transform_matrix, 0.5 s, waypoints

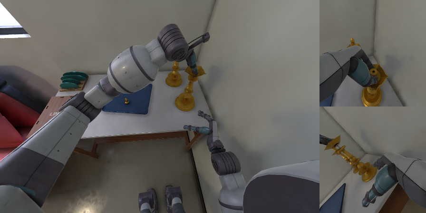R 438 -248 89, 74 57 -35, 58 -81 -8, 119, tips 21 -14 152, 30 130 154, 6 130 155. L 631 -257 300, -10 -53 -84, -98 18 0, 12, tips 22 -34 153, 23 -77 155, 9 -56 79. Camera 178 -10 649, 56 -8 -82, -13 -99 0
right matrix: 0.330 0.580 0.745 0.438 0.146 -0.811 0.567 -0.248 0.933 -0.078 -0.352 0.089; gripper: 0.119; thumb: 0.021 -0.014 0.152; index: 0.030 0.130 0.154; middle: 0.006 0.130 0.155
left matrix: -0.149 -0.984 -0.096 0.631 -0.831 0.177 -0.528 -0.257 0.536 0.001 -0.844 0.300; gripper: 0.012; thumb: 0.022 -0.034 0.153; index: 0.023 -0.077 0.155; middle: 0.009 -0.056 0.079

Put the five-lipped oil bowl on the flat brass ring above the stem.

right matrix: 0.329 0.580 0.745 0.438 0.146 -0.811 0.567 -0.248 0.933 -0.078 -0.352 0.090
left matrix: -0.150 -0.984 -0.094 0.632 -0.830 0.177 -0.529 -0.258 0.537 -0.001 -0.843 0.276; gripper: 0.000; thumb: 0.024 -0.049 0.150; index: 0.025 -0.063 0.151
